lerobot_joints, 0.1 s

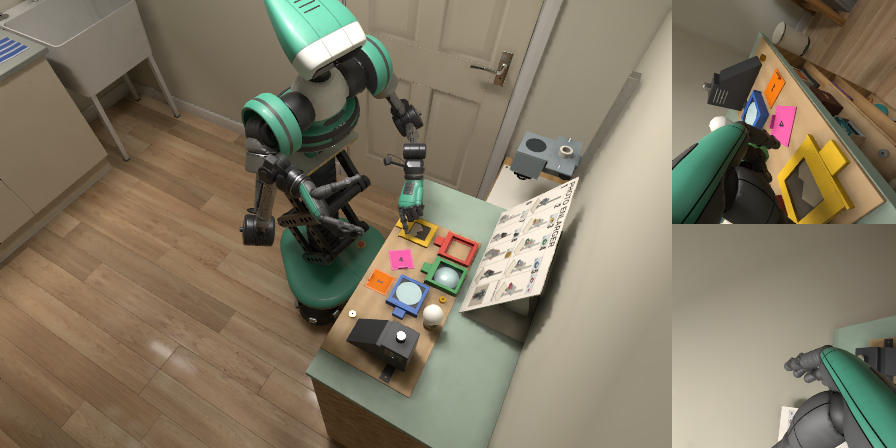R joints 29 35 25 137 47 -82 125, 473 -303 1317, 74 65 16, 64 -63 -43, 96, tips 15 -12 123, 21 106 124, 4 106 125, -13 107 122, -28 104 102. L joints 23 26 -37 124 32 -75 -33, 428 19 911, 41 10 -91, -24 97 0, 72, tips 15 12 123, 15 -105 124, 7 -44 74, -10 -40 66, -21 -39 60. Torso joints 288. Base. Camera 886 -734 2064, -44 39 -81, 71 71 -4
{"right_j1.pos": 29.3, "right_j2.pos": 34.5, "right_j3.pos": 24.5, "right_j4.pos": 137.0, "right_j5.pos": 46.8, "right_j6.pos": -81.8, "right_j7.pos": 124.8, "right_grip.pos": 100, "right_thumb_x.pos": 14.9, "right_thumb_y.pos": -12.0, "right_thumb_z.pos": 123.1, "right_index_x.pos": 21.1, "right_index_y.pos": 105.6, "right_index_z.pos": 124.2, "right_middle_x.pos": 3.9, "right_middle_y.pos": 106.3, "right_middle_z.pos": 125.3, "right_ring_x.pos": -12.6, "right_ring_y.pos": 106.7, "right_ring_z.pos": 121.6, "right_little_x.pos": -28.2, "right_little_y.pos": 104.4, "right_little_z.pos": 102.2, "left_j1.pos": 22.6, "left_j2.pos": 25.5, "left_j3.pos": -37.3, "left_j4.pos": 124.2, "left_j5.pos": 32.0, "left_j6.pos": -75.0, "left_j7.pos": -32.7, "left_grip.pos": 75, "left_thumb_x.pos": 15.1, "left_thumb_y.pos": 12.3, "left_thumb_z.pos": 123.0, "left_index_x.pos": 15.4, "left_index_y.pos": -105.4, "left_index_z.pos": 123.8, "left_middle_x.pos": 6.5, "left_middle_y.pos": -44.0, "left_middle_z.pos": 74.0, "left_ring_x.pos": -9.9, "left_ring_y.pos": -39.9, "left_ring_z.pos": 66.5, "left_little_x.pos": -21.2, "left_little_y.pos": -38.7, "left_little_z.pos": 60.0, "t1.pos": 287.6, "forward.pos": 0.0, "left.pos": 0.0, "turn_left.pos": 0.0}

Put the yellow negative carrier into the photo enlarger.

{"right_j1.pos": 29.3, "right_j2.pos": 34.5, "right_j3.pos": 24.6, "right_j4.pos": 137.0, "right_j5.pos": 46.8, "right_j6.pos": -81.7, "right_j7.pos": 124.7, "right_grip.pos": 100, "right_thumb_x.pos": 14.9, "right_thumb_y.pos": -12.0, "right_thumb_z.pos": 123.1, "right_index_x.pos": 21.1, "right_index_y.pos": 105.6, "right_index_z.pos": 124.3, "right_middle_x.pos": 3.9, "right_middle_y.pos": 106.3, "right_middle_z.pos": 125.3, "right_ring_x.pos": -12.6, "right_ring_y.pos": 106.7, "right_ring_z.pos": 121.6, "right_little_x.pos": -28.2, "right_little_y.pos": 104.3, "right_little_z.pos": 102.2, "left_j1.pos": 22.6, "left_j2.pos": 25.1, "left_j3.pos": -38.1, "left_j4.pos": 122.9, "left_j5.pos": 30.6, "left_j6.pos": -74.0, "left_j7.pos": -32.7, "left_grip.pos": 75, "left_thumb_x.pos": 15.0, "left_thumb_y.pos": 11.9, "left_thumb_z.pos": 123.1, "left_index_x.pos": 15.3, "left_index_y.pos": -105.5, "left_index_z.pos": 124.2, "left_middle_x.pos": 6.5, "left_middle_y.pos": -44.0, "left_middle_z.pos": 73.9, "left_ring_x.pos": -9.8, "left_ring_y.pos": -39.8, "left_ring_z.pos": 67.0, "left_little_x.pos": -20.8, "left_little_y.pos": -38.8, "left_little_z.pos": 59.6, "t1.pos": 287.6, "forward.pos": 0.0, "left.pos": 0.1, "turn_left.pos": 0.0}
